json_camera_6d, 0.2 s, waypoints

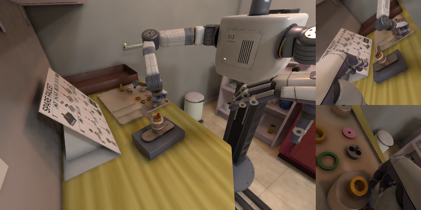R -7 -1 860, -1 83 56, 25 -54 81, 0, tips 18 35 105, 19 57 108, 7 44 65, -9 40 58, -21 40 53. L 221 27 298, -17 69 70, 69 59 -42, 96, tips 15 12 123, 21 -106 124, 4 -106 125, -13 -107 122, -28 -104 102. Base. Camera 1314, -6 -84 -54
{"right": {"position": [-0.007, -0.001, 0.860], "rotation": [-0.969, -0.143, 0.201, 0.247, -0.536, 0.807], "gripper": 0.000, "thumb": [0.018, 0.035, 0.105], "index": [0.019, 0.057, 0.108], "middle": [0.007, 0.044, 0.065], "ring": [-0.009, 0.040, 0.058], "little": [-0.021, 0.040, 0.053]}, "left": {"position": [0.221, 0.027, 0.298], "rotation": [0.700, -0.418, 0.579, 0.694, 0.587, -0.416], "gripper": 0.096, "thumb": [0.015, 0.012, 0.123], "index": [0.021, -0.106, 0.124], "middle": [0.004, -0.106, 0.125], "ring": [-0.013, -0.107, 0.122], "little": [-0.028, -0.104, 0.102]}, "base": [0.000, 0.000, 0.000]}

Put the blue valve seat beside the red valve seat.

{"right": {"position": [-0.010, -0.041, 0.827], "rotation": [-0.969, -0.144, 0.201, 0.247, -0.536, 0.807], "gripper": 0.001, "thumb": [0.019, 0.041, 0.102], "index": [0.020, 0.050, 0.104], "middle": [0.007, 0.045, 0.063], "ring": [-0.010, 0.041, 0.056], "little": [-0.021, 0.040, 0.052]}, "left": {"position": [0.221, 0.027, 0.298], "rotation": [0.691, -0.422, 0.586, 0.703, 0.578, -0.413], "gripper": 0.096, "thumb": [0.015, 0.012, 0.123], "index": [0.021, -0.106, 0.124], "middle": [0.004, -0.106, 0.125], "ring": [-0.013, -0.107, 0.122], "little": [-0.028, -0.104, 0.102]}, "base": [0.000, 0.000, 0.000]}
